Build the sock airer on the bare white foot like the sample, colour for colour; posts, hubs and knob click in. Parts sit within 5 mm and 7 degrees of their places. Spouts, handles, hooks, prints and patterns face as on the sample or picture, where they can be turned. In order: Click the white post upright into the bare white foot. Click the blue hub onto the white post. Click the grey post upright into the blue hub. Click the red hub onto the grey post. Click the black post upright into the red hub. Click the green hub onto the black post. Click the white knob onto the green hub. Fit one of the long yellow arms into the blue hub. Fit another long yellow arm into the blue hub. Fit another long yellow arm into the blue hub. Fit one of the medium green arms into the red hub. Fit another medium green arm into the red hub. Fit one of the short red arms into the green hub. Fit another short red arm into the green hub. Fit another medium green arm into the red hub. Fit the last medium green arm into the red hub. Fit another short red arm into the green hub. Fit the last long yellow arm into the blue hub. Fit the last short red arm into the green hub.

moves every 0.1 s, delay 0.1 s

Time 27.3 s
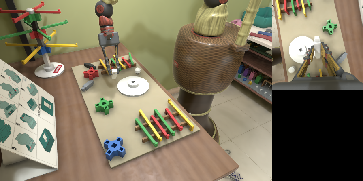C538 R468620448509594468403501474024e526475491

R476513488529510507500
R475514488530510506500
R475517489530510505500
R475519490530510504500
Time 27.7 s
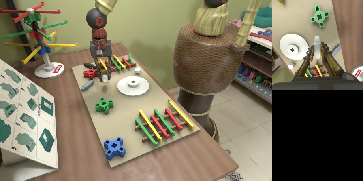C538 R458626442500600506401501488024e525480474

R477522490527509503500
R479526490523507502500
R486528493515504501500
R494527497508502501500
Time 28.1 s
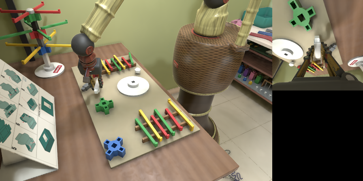C538 R448635436500592540400500500024e518502456

R499521501
R501515502
R501508503
R501503502
